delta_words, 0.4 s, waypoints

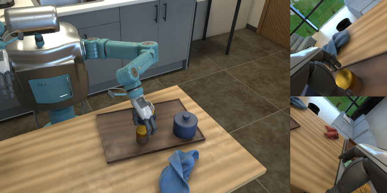R -494 575 781, 0 100 0, 31 0 -95, 96, tips 15 -12 123, 21 106 124, 4 106 125. L -1 740 730, 0 100 0, -67 0 74, 62, tips 15 -9 124, 21 -86 126, 4 -85 125. Base. Camera 823, 1 62 78, 100 -1 0

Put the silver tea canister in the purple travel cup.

R right 1 tipaway 0 L down 8 tipaway 0 close 14t500493500i500508500m500508500 B500500500
